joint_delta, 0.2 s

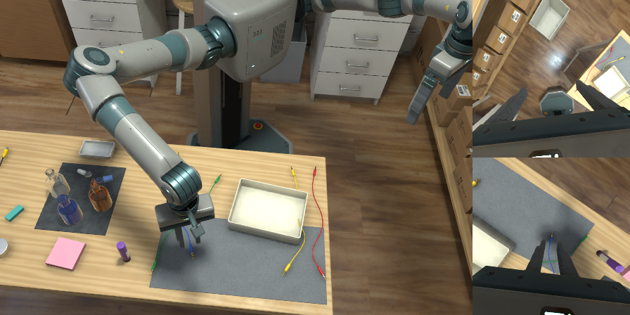R joints -21 117 7 94 115 -74 30, 504 -610 61, 0 0 -100, -39 -92 0, 30. L joints 119 -7 -87 26 -76 115 -142, 698 -11 322, 0 0 -100, 0 -100 0, 128. Torso joints 562. Camera 938 -839 1041, -46 40 -80, 64 77 2

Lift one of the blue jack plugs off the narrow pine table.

R489497495507495518529497 L500499500499500500499500
